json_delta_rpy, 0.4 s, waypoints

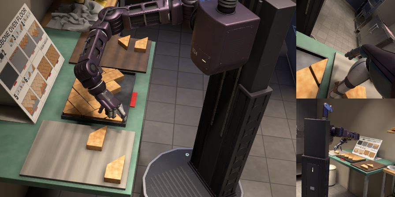R 453 -19 877, -1 0 -100, -62 79 1, 81, tips 13 -10 104, 20 87 105, 5 88 105, -8 34 56, -18 33 50. Base. Camera 880 940 1876, -39 -65 -65, -89 45 8

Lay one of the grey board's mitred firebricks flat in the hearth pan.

{"arm": {"position": {"x": -0.1, "y": 2.6, "z": 0.3}, "rotation": {"roll": -0.2, "pitch": -0.4, "yaw": 0.0}, "thumb": {"thumb_x": 0.1, "thumb_y": -0.2, "thumb_z": 0.1}, "index": {"index_x": 0.1, "index_y": 2.0, "index_z": -0.2}, "middle": {"middle_x": -0.1, "middle_y": 0.2, "middle_z": 0.0}, "ring": {"ring_x": 0.0, "ring_y": 0.2, "ring_z": -0.7}, "little": {"little_x": 0.1, "little_y": 0.3, "little_z": -0.9}}, "base": {"forward": 13.3, "left": 59.4, "turn_left": -6.1}}
